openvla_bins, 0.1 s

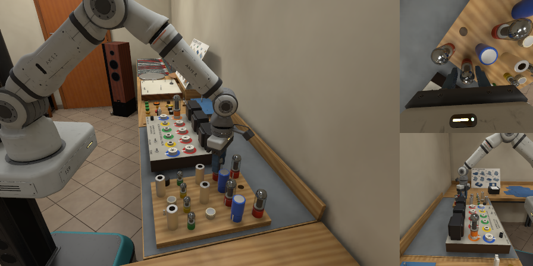R 63 106 752, -4 88 48, -47 41 -78, 42. Base. Camera 532, 3 -88 -48

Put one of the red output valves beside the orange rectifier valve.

127 128 128 128 128 127 6 128 128 128
